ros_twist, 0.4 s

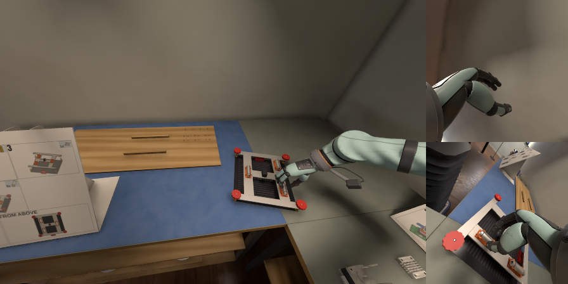R 392 -336 67, -1 -1 -100, 33 94 -1, 20, tips 12 23 104, 20 56 105, 6 56 105. L 566 389 452, 79 22 -57, -55 -16 -82, 43, tips 13 -11 104, 20 -67 106, 5 -67 105. Base. Head -12 30. Camera 189 -19 483, 73 -18 -66, -20 -98 4

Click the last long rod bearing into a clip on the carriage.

right_twist: {linear: {x: -0.001, y: 0.004, z: 0.001}, angular: {x: 0.00, y: 0.00, z: 0.00}}
right_gripper: {position: 0.021}
right_thumb: {thumb_x: 0.000, thumb_y: 0.000, thumb_z: 0.000}
right_index: {index_x: 0.000, index_y: 0.000, index_z: 0.000}
right_middle: {middle_x: 0.000, middle_y: 0.000, middle_z: 0.000}
left_twist: {linear: {x: 0.000, y: 0.000, z: 0.000}, angular: {x: 0.00, y: 0.00, z: 0.00}}
left_gripper: {position: 0.043}
left_thumb: {thumb_x: 0.000, thumb_y: 0.000, thumb_z: 0.000}
left_index: {index_x: 0.000, index_y: 0.000, index_z: 0.000}
left_middle: {middle_x: 0.000, middle_y: 0.000, middle_z: 0.000}
cmd_vel: {linear: {x: 0.000, y: 0.000}, angular: {z: 0.000}}
head: {pan: 0.00, tilt: 0.00}
